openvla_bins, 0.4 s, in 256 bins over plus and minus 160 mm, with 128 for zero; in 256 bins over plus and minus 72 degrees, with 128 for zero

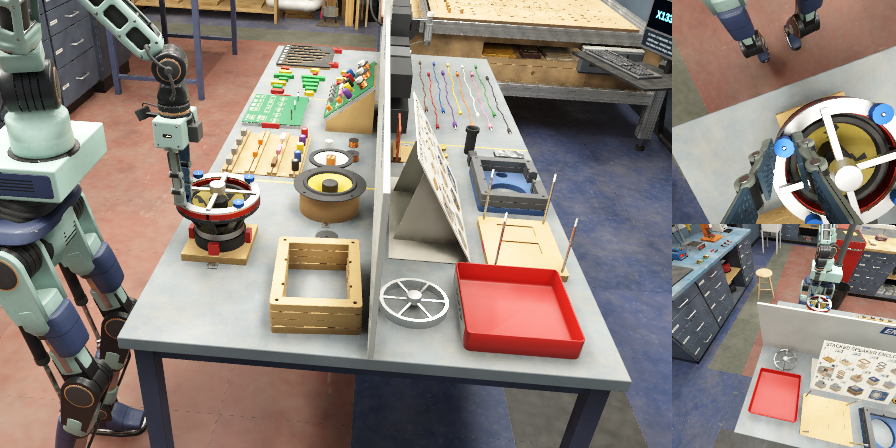R -331 -68 1338, -4 85 52, 15 -51 85, 23. Base. Camera 831, 4 -85 -53

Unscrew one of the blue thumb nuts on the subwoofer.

128 128 129 128 128 128 62 128 128 128
